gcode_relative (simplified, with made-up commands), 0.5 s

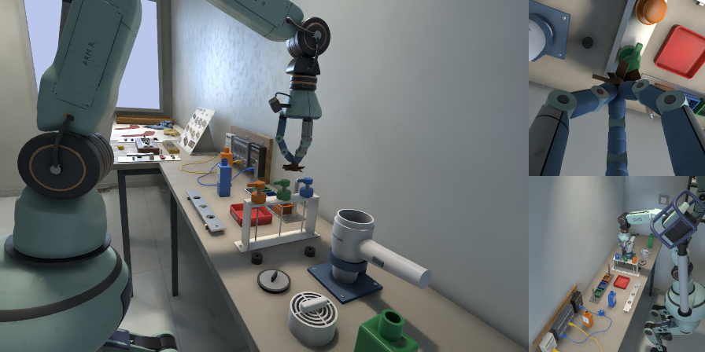R 409 -75 228, 0 -1 -100, 17 99 -1, 3, tips 0 -9 146, 9 5 146, -8 5 147. Base. Camera 61 -588 351, 44 85 -28, 89 -44 8

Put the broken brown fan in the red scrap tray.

G91 G1 X-23.0 Y116.7 Z-6.0 A0.0 B0.0 C0.0 S41.5
